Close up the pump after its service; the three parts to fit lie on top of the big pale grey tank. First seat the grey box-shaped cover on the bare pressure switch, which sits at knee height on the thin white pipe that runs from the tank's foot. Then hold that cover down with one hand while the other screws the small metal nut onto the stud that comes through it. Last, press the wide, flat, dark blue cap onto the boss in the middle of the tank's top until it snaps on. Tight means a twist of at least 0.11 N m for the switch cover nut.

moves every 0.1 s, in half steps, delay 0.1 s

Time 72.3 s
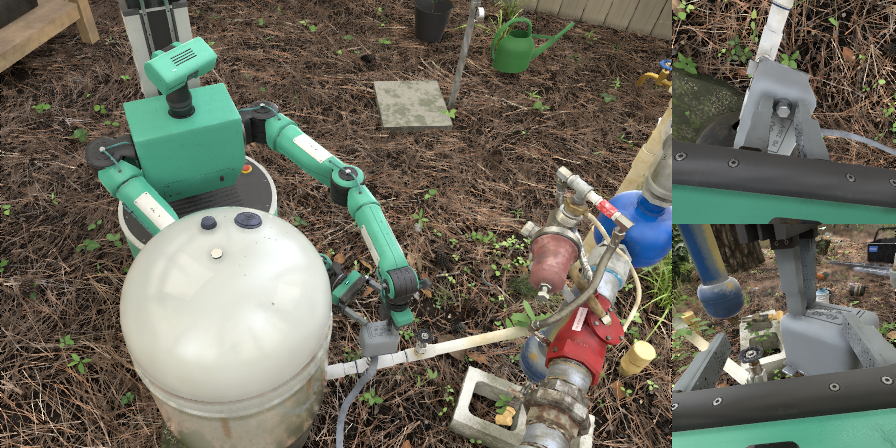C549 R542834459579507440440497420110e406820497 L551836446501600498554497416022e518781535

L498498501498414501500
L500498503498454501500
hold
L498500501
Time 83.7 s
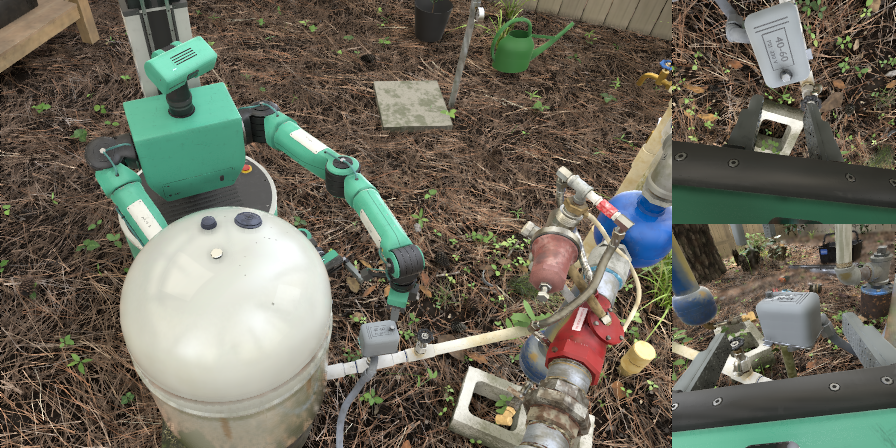C549 R519829472564507424423500436110e394828492 L550811446502600498528501596040e514768532

R500464500e501468502 L498464501e496470495
R500456500e501458502 L498454501e493460495
R498448501e502452499 L497446503e492454493
R498440501e502452499 L497440503e491452492
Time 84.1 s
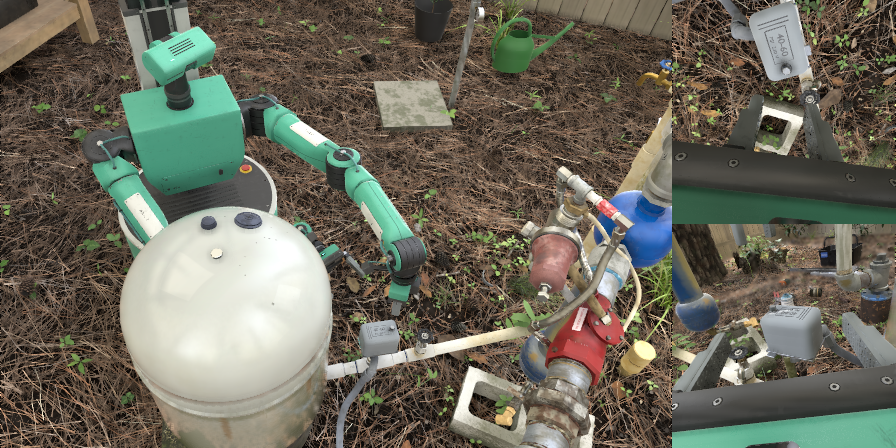C549 R519821472564507424423500436110e395820492 L551803446502600498528501596040e513759532

R497442500e502452499 L497442503e491454492
R497448500e500454500 L497448503e492456493
R498454501e501456502 L498456501e495460494
R500454500e501456502 L498454501e496460495
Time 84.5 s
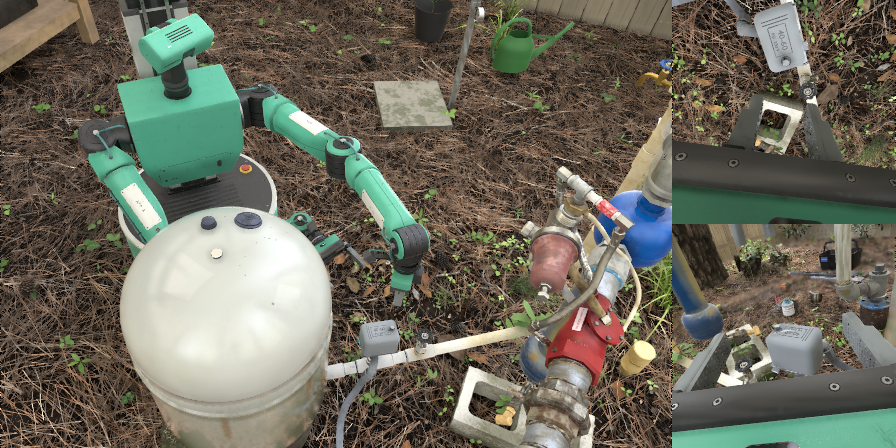C549 R519810472564507424423500436110e394810491 L551792446502600498528501596040e513749532

R500450500e501452502 L497450503e493456495
R497450500e500452500 L498448504e493454495
R498450501e501454502 L497448503e493456495
R498452501e501454502 L497452503e493458495
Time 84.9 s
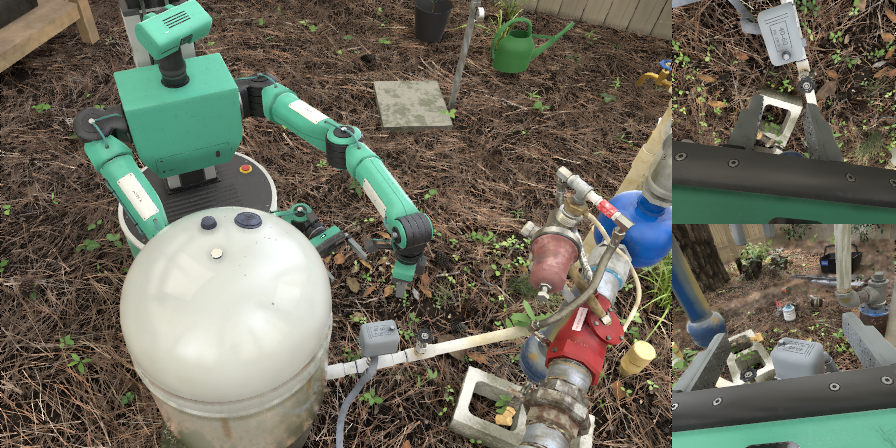C549 R519800472564507424423500436110e394800491 L551782446502600498528501596040e513739532

R498450501e501454502 L497452503e493458495
R497452500e500454500 L497452503e493456495
R497452500e501454502 L497452503e496458495
R498452501e501454502 L497452503e493458495
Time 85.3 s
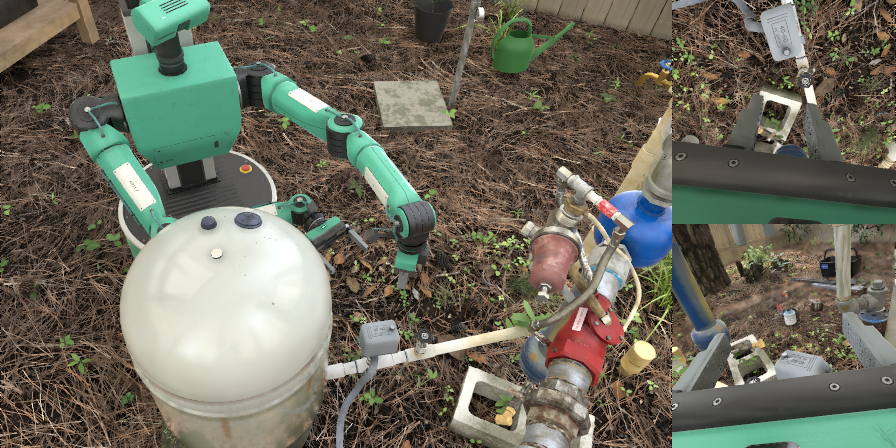C549 R519790472564507424423500436110e394790491 L551772445502600498528501596040e513729532

R498450501e501454502 L497450503e493456495
R498448501e503452500 L497448503e492454493
R498448501e503452500 L497448503e492456493
R498450501e501454502 L497450503e493458495
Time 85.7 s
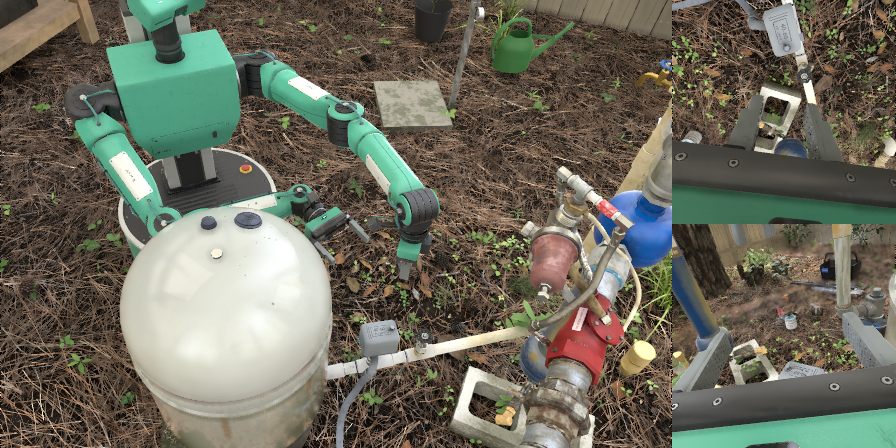C549 R519780472564507424423500436110e395780491 L551762445502600498528501596040e513719532

R498454501e501456502 L497454503e495458494
R497458500e501456502 L498458504e497460497
R497466500e500460503 L498466504e499466498
R498478501e501474502 L497478503e497478497
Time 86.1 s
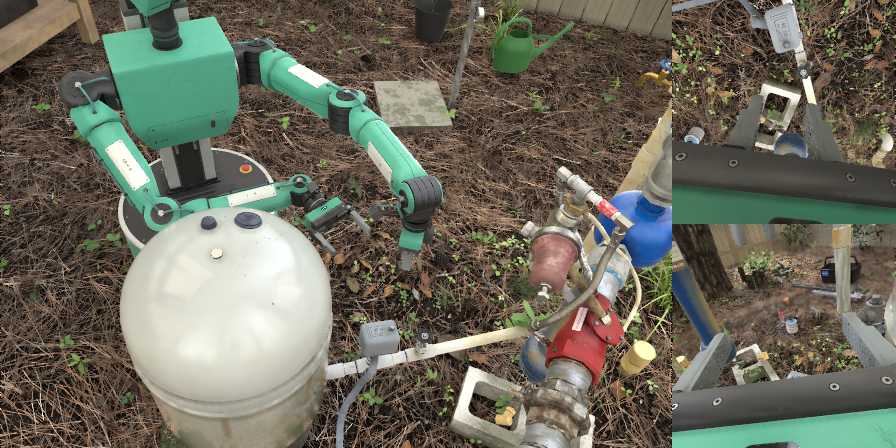C549 R519772472564507424423500436110e394771492 L551754446502600498528501596040e514710532

R498488501 L497488503
hold
hold
L495496504
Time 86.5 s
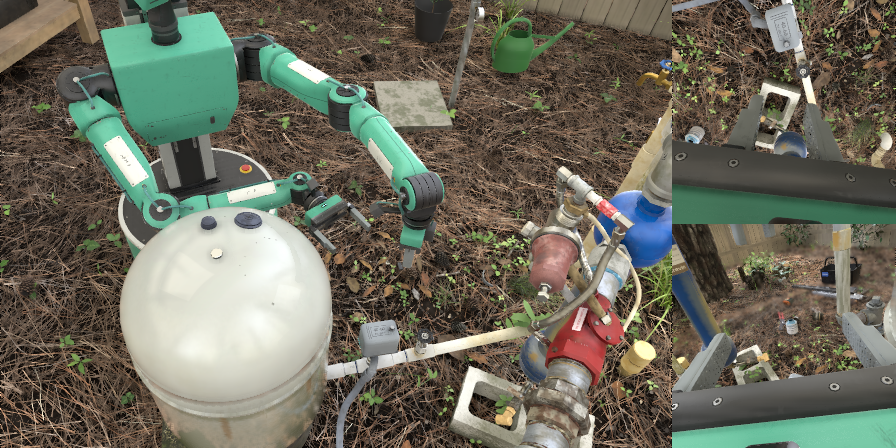C549 R519771472564507424423500436110e394769492 L551753445502600498528501596040e513709532

L495496504
L495496504499500498540
L484490505497506497540
L468480508495512497530
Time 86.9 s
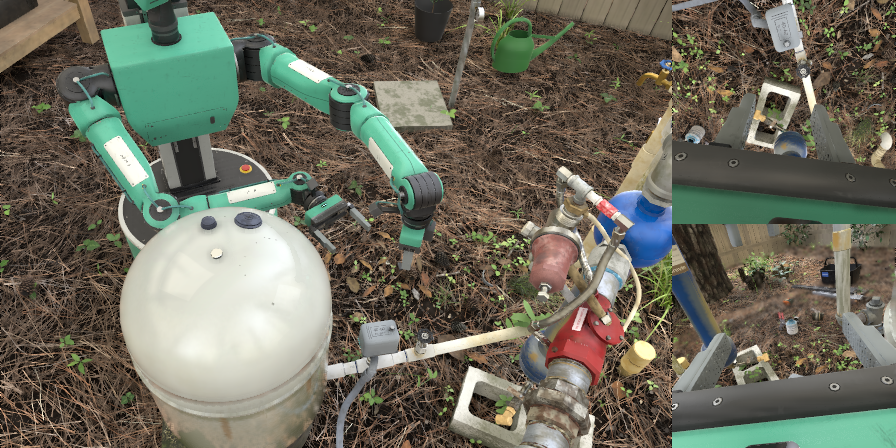C549 R519771472564507424423500436110e394769492 L550753446503600498529501596076e516709535

L442464511491520492500
L420454516487528490500
L409448517486534488500
L406446517484534487500
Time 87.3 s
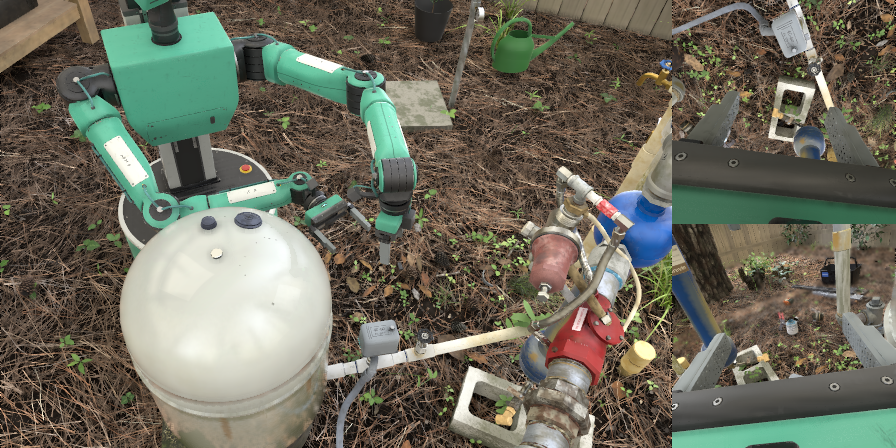C549 R519770472564507424423500436110e394769492 L536745448508599488547506588085e527705547

L403446514484534487500
L404446515484534490500
L404448515484534490500
L403448514484536490500
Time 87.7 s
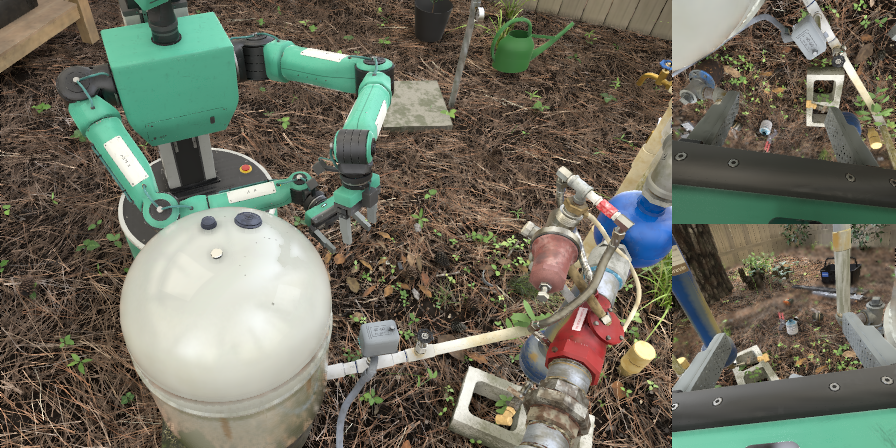C549 R519771472564507424423500436110e394769492 L516734452513596474567511573085e531701555

L401448511484536490500
L402448509482534491500
L399448509482534494500
L398450510483534495500
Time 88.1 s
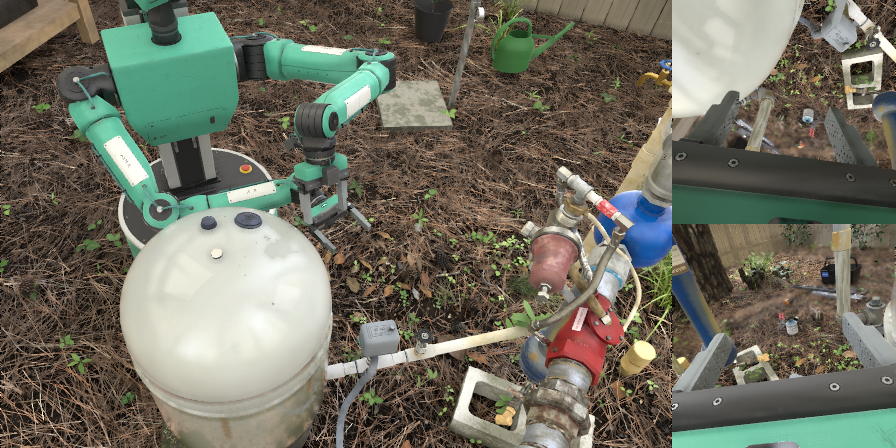C549 R519770472564507424423500436110e394769492 L496724454510591459584514552085e532697557

L397452509482534497500
L398450507479534496500e491482495
L398452507482534497500
L398452507482534497500
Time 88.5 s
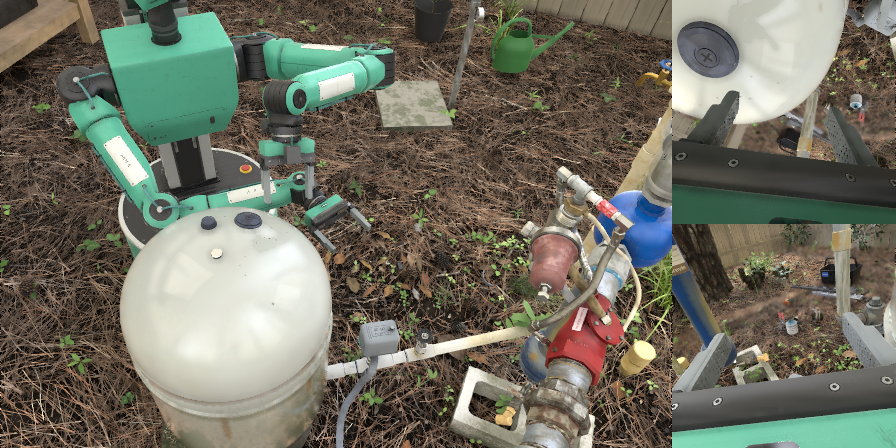C549 R519771472564507424423500436110e394769492 L475714456502584446595516528085e530693556

L413460506483530498500
L435470506487522500500
L464482503494512499500
hold
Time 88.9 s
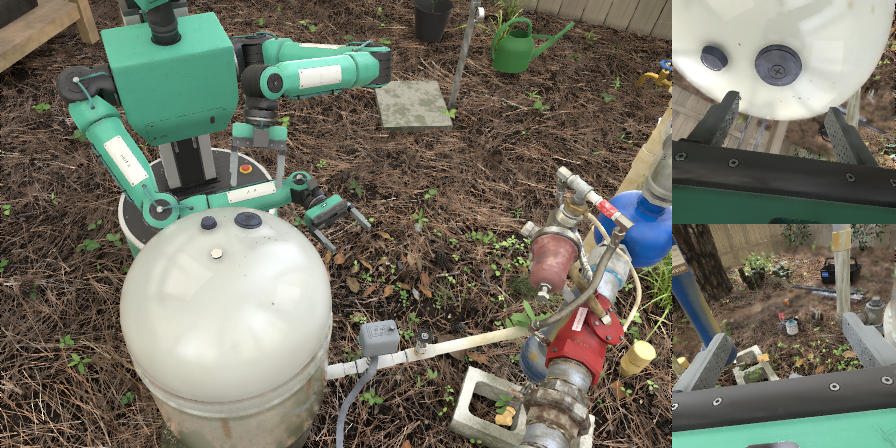C549 R519770472564507424423500436110e394769492 L461708457493579439598517511085e528692554

L496496501
hold
L498498501500500500494
L496506495
L494516487
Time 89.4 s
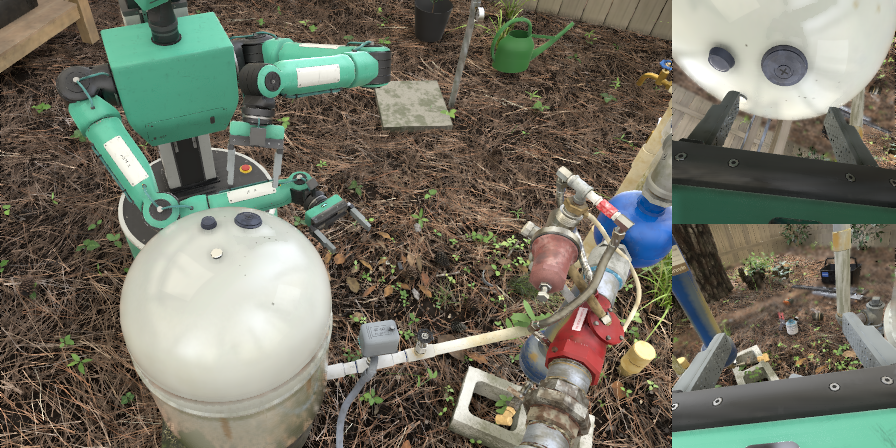C549 R519770472564507424423500436110e394769492 L461708457493579439598517511079e527692553

L494526479
L493532475
L494534474
L494534474
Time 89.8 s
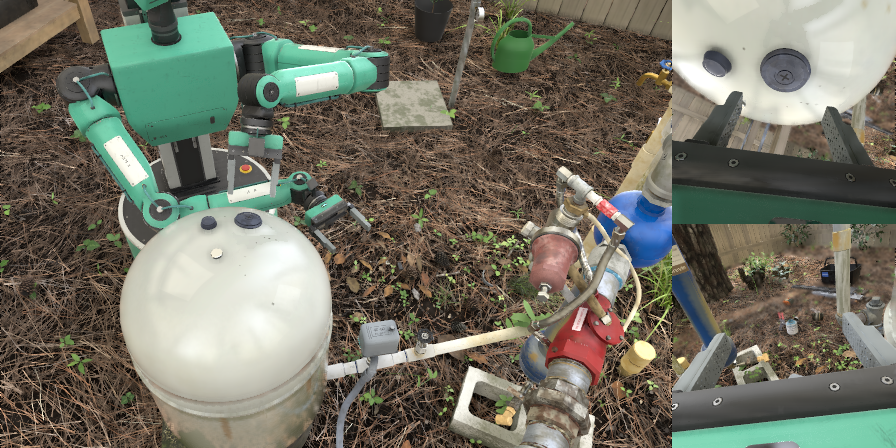C549 R519770472564507424423500436110e394769492 L460714452493579440598517511079e526695550

L494530477497500500500
L492526483
L494524489
L495522491
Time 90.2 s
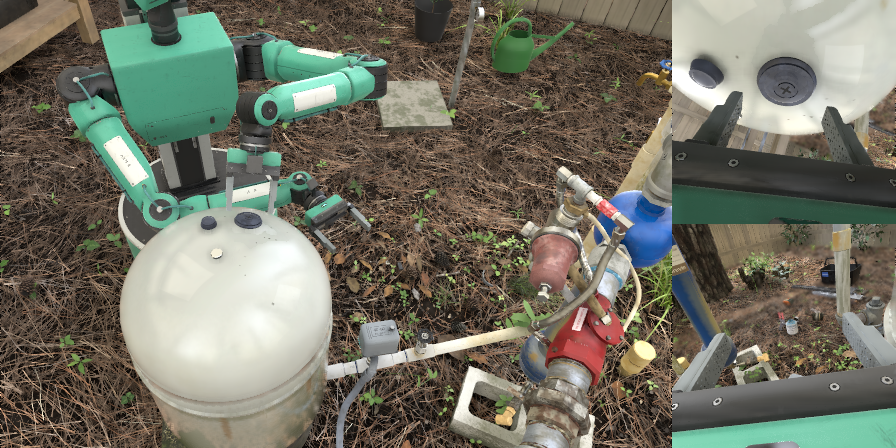C549 R519771472564507424423500436110e394769492 L459721447493579439598517510079e525698547

L495520494
L495518494
L495512497
hold
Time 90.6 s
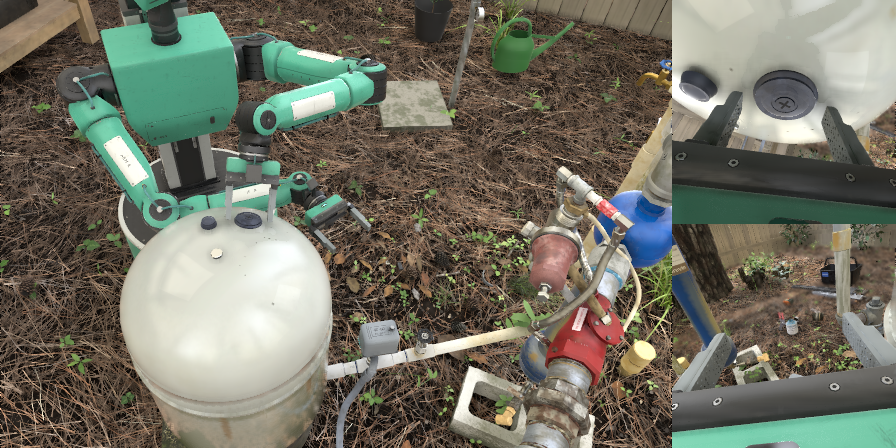C549 R519770472564507424423500436110e394769492 L458725446493579439598517510079e525700546

hold
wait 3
L497496500
hold
hold
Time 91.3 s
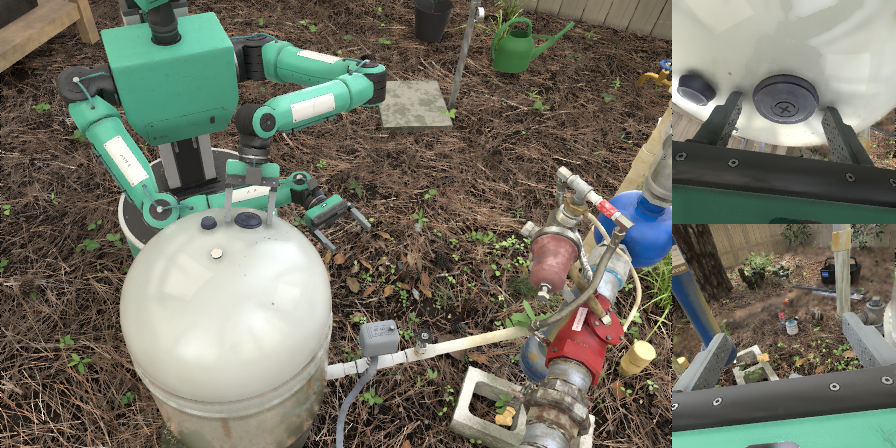C549 R519770472564507424423500436110e394769492 L458725446493579439598517510079e525700546

L498498501500500500493
hold
L498498501500500500493
hold
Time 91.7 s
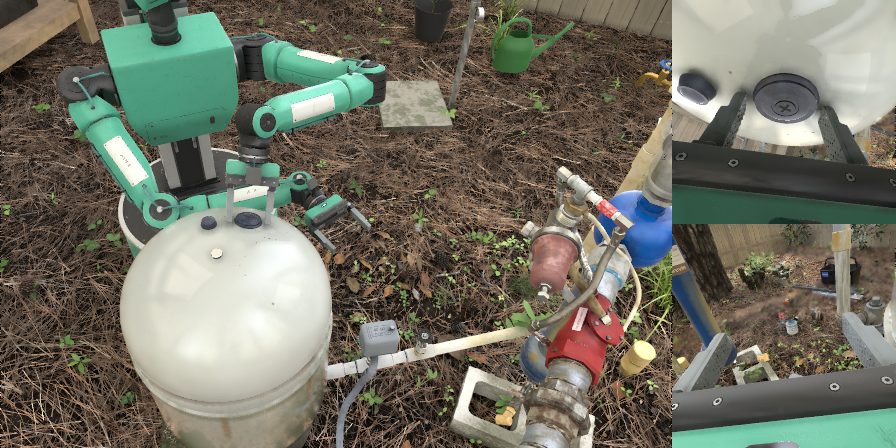C549 R519770472564507424423500436110e394769492 L458725446493579439598517510065e525700546

L498498501500500500493
hold
L496498501500500500493
hold
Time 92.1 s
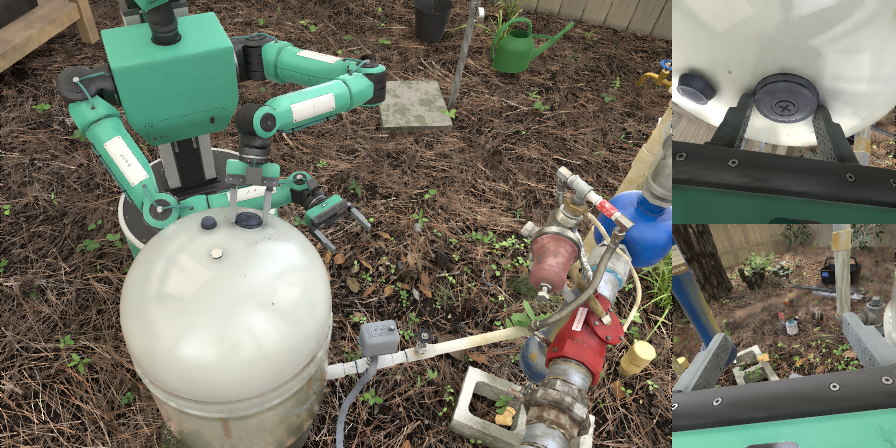C549 R519770472564507424423500436110e394769492 L458725446492579439598518510059e525700546

hold
L498498501
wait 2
L499484506
L501466507502500499500
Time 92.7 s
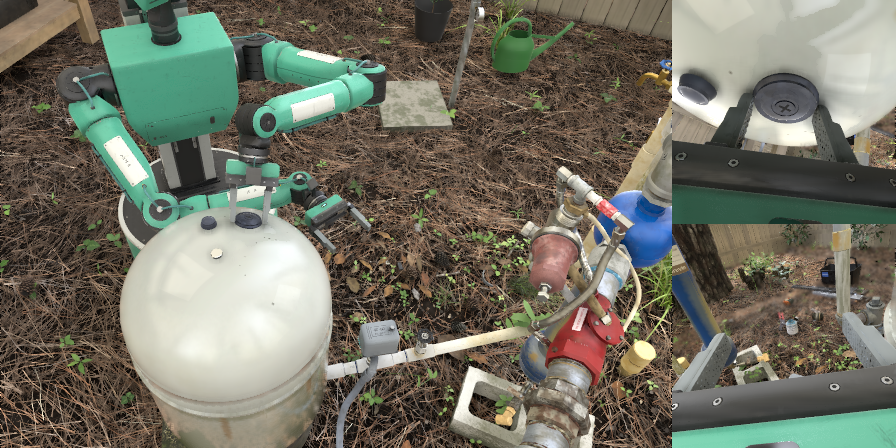C549 R519770472564507424423500436110e394769492 L458725446492579439598518510059e525700546

L497448497506500498500
L490442478512500496500
L478452451521500494500
L469466430527500491500
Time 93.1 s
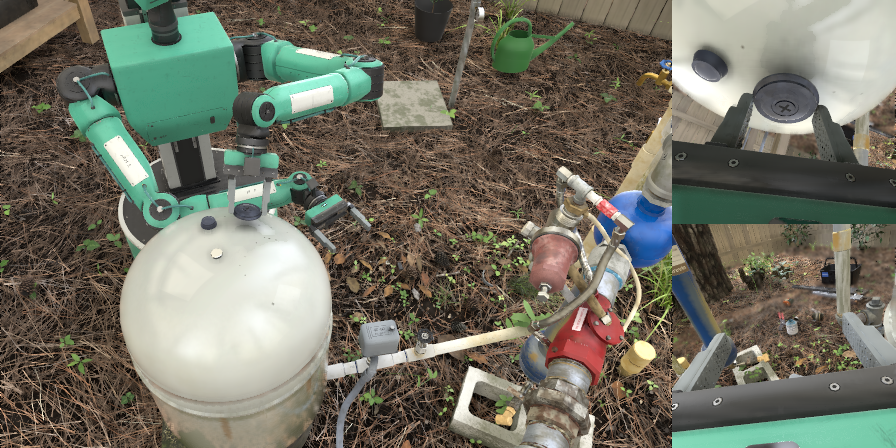C549 R519770472564507424423500436110e394769492 L458715443494582444598515511059e517693540

L465474418528498490500
L466476420527498491500
L469478430524498491500
L474480439521498491500
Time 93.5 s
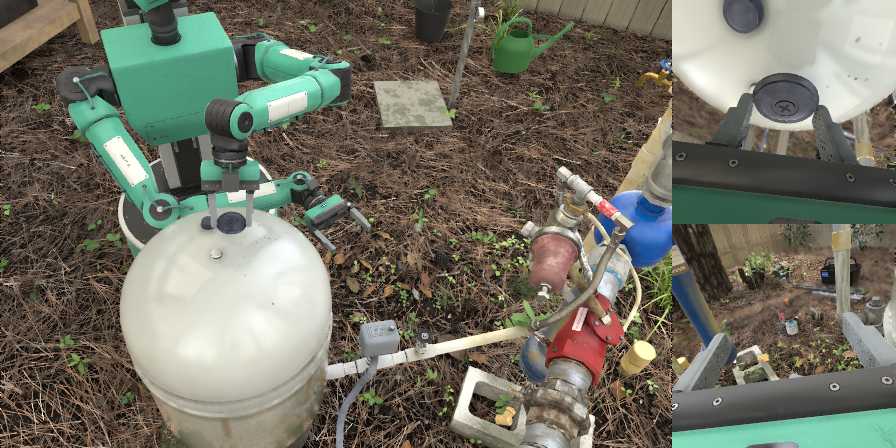C549 R519770472564507424423500436110e394769492 L451710427499592462599507514059e491687524

L477482446517498492500
L482486458513500494500
L488492476507500497500
L495496491
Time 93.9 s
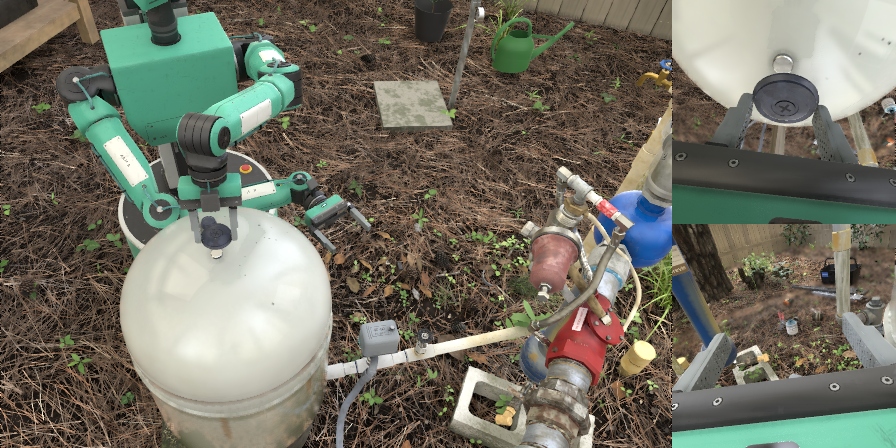C549 R519770472564507424423500436110e394769492 L446707417503596474599501515059e465685516

L502498499
hold
R500498500
L498506504
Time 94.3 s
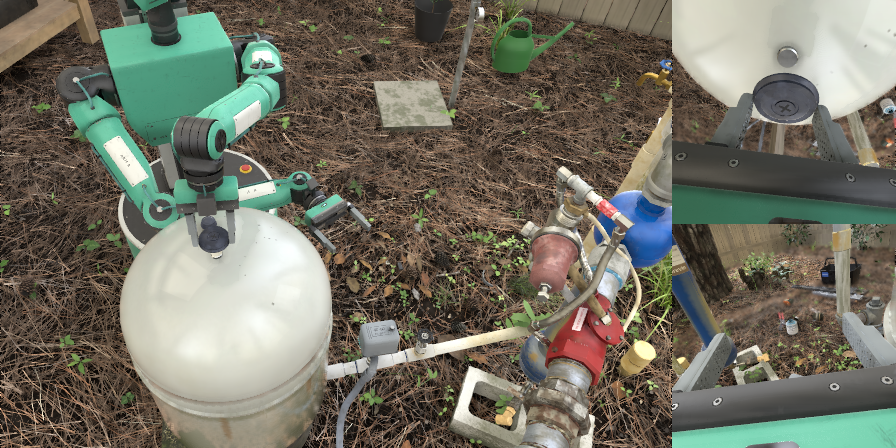C549 R519770472564507424423500436110e394769492 L446707416504596474599500515059e464685516

L496520508496500498500
L497536513492498499500
L498548517489498499500
L497546515492500499500
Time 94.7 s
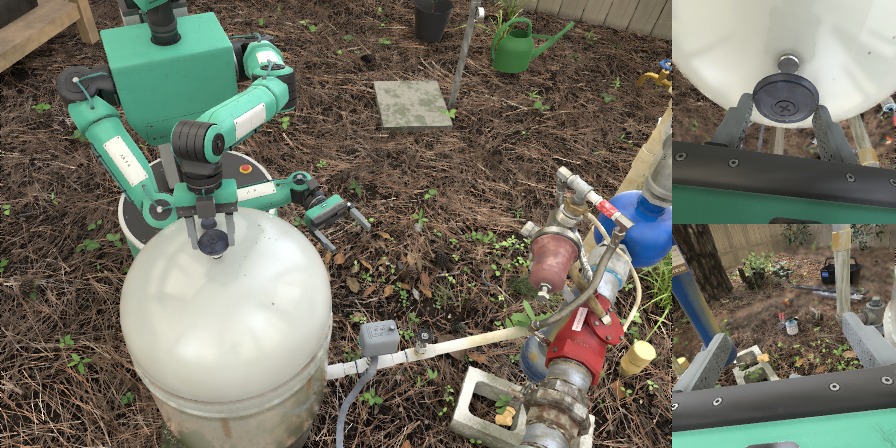C549 R519770472564507424423500436110e394769492 L446712417505595470599500516059e477688518

L495534509494500499500
L497522505
L498514504
L500512503
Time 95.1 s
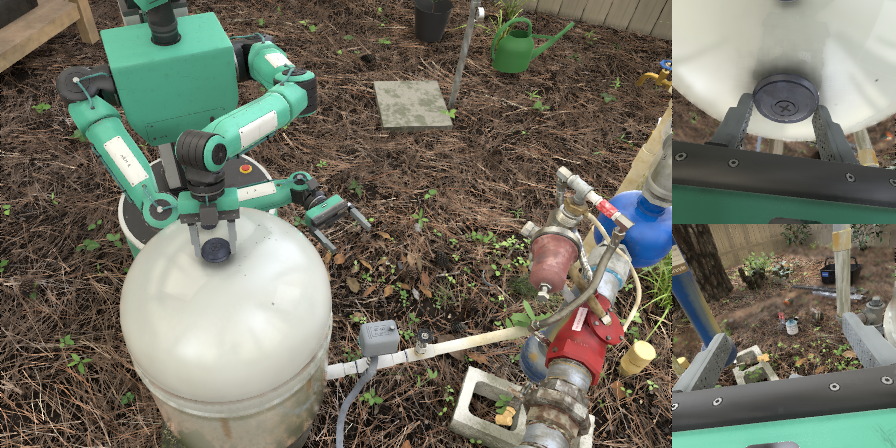C549 R519770472564507424423500436110e395769492 L446719419505594466599500516059e482690519

L498512501
L498510501
hold
L498504501
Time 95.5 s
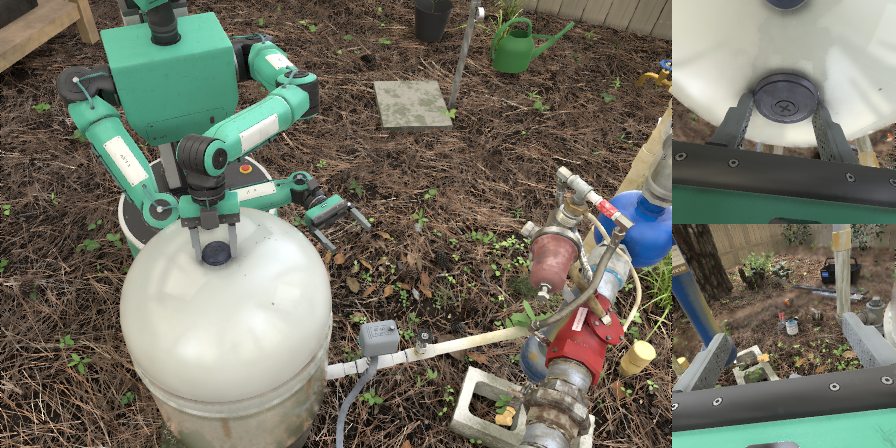C549 R519770472564507424423500436110e395769492 L446721419505594466599500516059e483691519

hold
hold
L498504501500500500513
hold
hold
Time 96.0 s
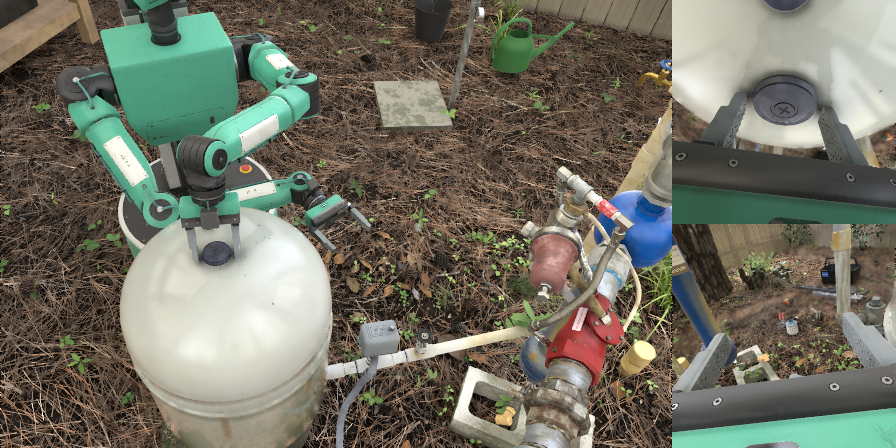C549 R519770472564507424423500436110e395769492 L446722419506594466599500516072e483691519

L498498501
L498494501
L498484501
L498474501
L498470501
L498478501
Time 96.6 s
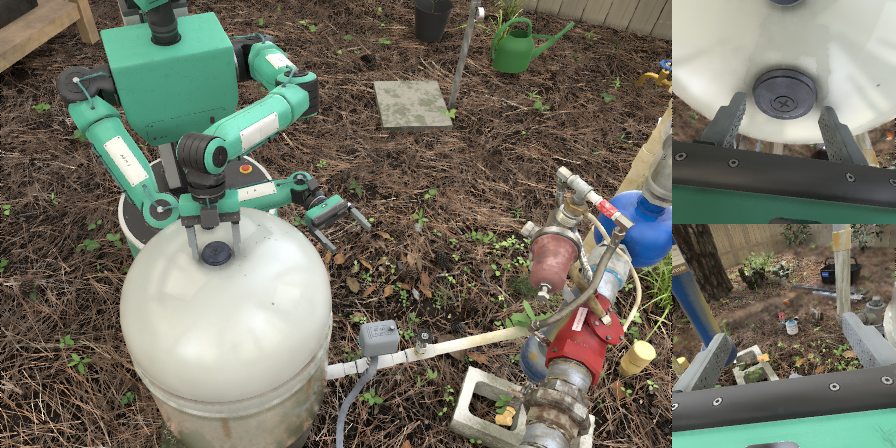C549 R519770472564507424423500436110e395769492 L446718418505594466599500516072e482689519

L498488501
hold
hold
L498498501502502499460
